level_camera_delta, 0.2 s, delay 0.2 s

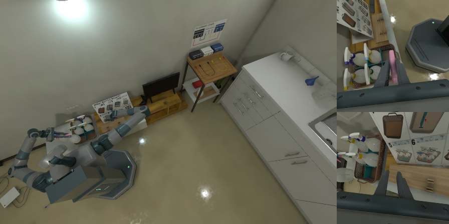R -654 1535 614, -63 78 4, 74 57 36, 24. L -981 1418 393, 51 84 18, 34 -1 -94, 19. Base. Camera 1708, 4 90 43, 100 -4 0

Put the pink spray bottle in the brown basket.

L583500568501493499481 B500500500
